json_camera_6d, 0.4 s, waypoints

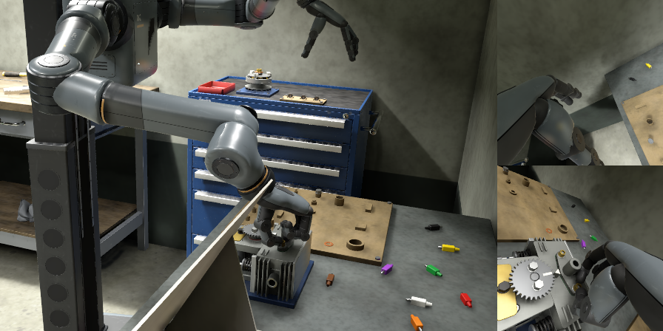R 64 142 969, 0 93 36, 93 -13 34, 0, tips 17 35 107, 25 56 109, 6 43 71, -13 40 63. L 204 -283 1373, -4 95 32, -99 -7 7, 96, tips 17 13 122, 29 -106 123, 6 -107 125, -18 -107 121. Base. Camera 522, 4 -95 -32
{"right": {"position": [0.064, 0.142, 0.969], "rotation": [-0.366, -0.332, 0.870, 0.931, -0.131, 0.341], "gripper": 0.000, "thumb": [0.017, 0.035, 0.107], "index": [0.025, 0.056, 0.109], "middle": [0.006, 0.043, 0.071], "ring": [-0.013, 0.040, 0.063]}, "left": {"position": [0.204, -0.283, 1.373], "rotation": [-0.092, 0.313, -0.945, -0.995, -0.071, 0.073], "gripper": 0.096, "thumb": [0.017, 0.013, 0.122], "index": [0.029, -0.106, 0.123], "middle": [0.006, -0.107, 0.125], "ring": [-0.018, -0.107, 0.121]}, "base": [0.000, 0.000, 0.000]}

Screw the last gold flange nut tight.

{"right": {"position": [0.061, 0.144, 0.968], "rotation": [0.117, -0.334, 0.935, 0.993, 0.030, -0.113], "gripper": 0.000, "thumb": [0.019, 0.043, 0.104], "index": [0.025, 0.048, 0.105], "middle": [0.006, 0.043, 0.067], "ring": [-0.013, 0.040, 0.059]}, "left": {"position": [0.204, -0.283, 1.373], "rotation": [-0.092, 0.313, -0.945, -0.995, -0.071, 0.073], "gripper": 0.096, "thumb": [0.017, 0.013, 0.122], "index": [0.029, -0.106, 0.123], "middle": [0.006, -0.107, 0.125], "ring": [-0.018, -0.107, 0.121]}, "base": [0.000, 0.000, 0.000]}
